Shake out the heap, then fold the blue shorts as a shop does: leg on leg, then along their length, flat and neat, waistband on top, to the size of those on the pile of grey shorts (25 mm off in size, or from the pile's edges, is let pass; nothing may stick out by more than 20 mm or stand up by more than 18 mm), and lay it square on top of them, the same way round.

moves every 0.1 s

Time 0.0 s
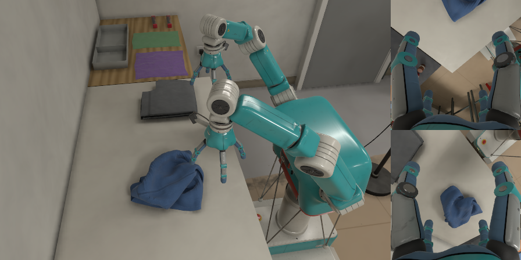C543 R519660485501600500514500401126t500427623i572500623m500572623r428500623e563641531 L520658386500600500487500599126t500573623i573500623m500427623r427500623e582641375

R501499500 L501498500
L501499500
hold
R501499500e500496503 Le503495497
Re501493505 L501499500e505491496
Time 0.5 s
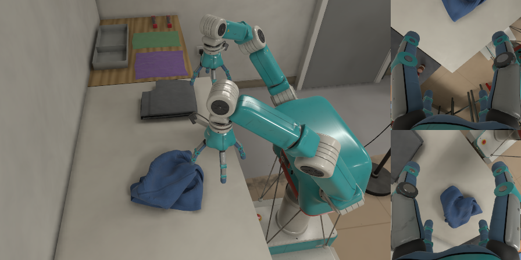C543 R519660485501600500514500401126t500427623i572500623m500572623r428500623e563641531 L520658386500600500487500599126t500573623i573500623m500427623r427500623e582640375

Re501492505 Le505489495
R500500500e500491506 Le505489494
Re501490506 Le505487494
Re501488507 Le506485494
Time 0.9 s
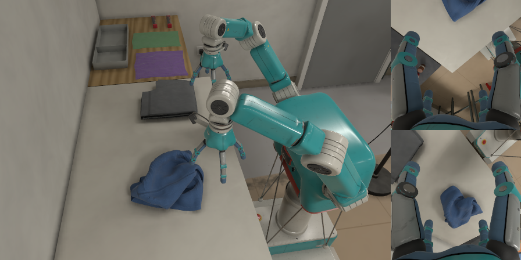C543 R519660485501600500514500401126t500427623i572500623m500572623r428500623e563637534 L520658386500600500487500599126t500573623i573500623m500427623r427500623e585635373

Re501487507 Le506484494
Re501485507 Le506482494
Re502484507 Le505482494
Re501484507 L501500500e505481494
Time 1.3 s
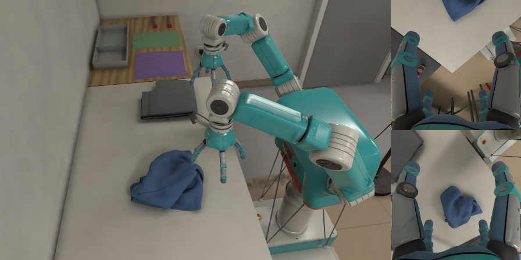C543 R519660485501600500514500401126t500427623i572500623m500572623r428500623e564630536 L520658386500600500487500599126t500573623i573500623m500427623r427500623e587628370

Re501484507 Le505481494
Re501483506 Le504481495
Re501483505 Le503481495
Re500483505 Le503481495
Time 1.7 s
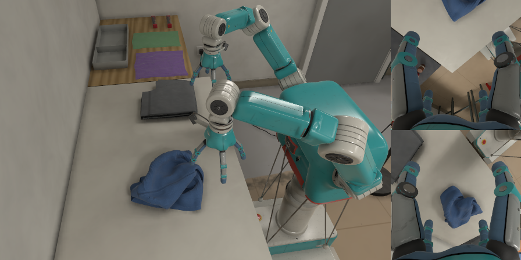C543 R519660485501600500514500401126t500427623i572500623m500572623r428500623e565623539 L520659386500600500487500599126t500573623i573500623m500427623r427500623e589620368

R500499500e500483505 Le502481496
Re500483504 Le502481497
Re500483504 Le501482497
Re500483504 L501498500e501482497
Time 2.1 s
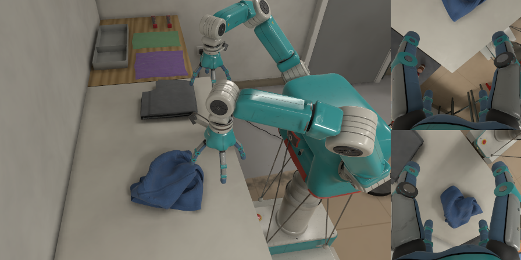C543 R519660485501600500514500401126t500427623i572500623m500572623r428500623e565615541 L520659387500600500487500599126t500573623i573500623m500427623r427500623e590611367

Re499483503 Le501482497
Re499483503 Le500482497
Re499483502 Le500482498
Re499484502 L501498500e500482498
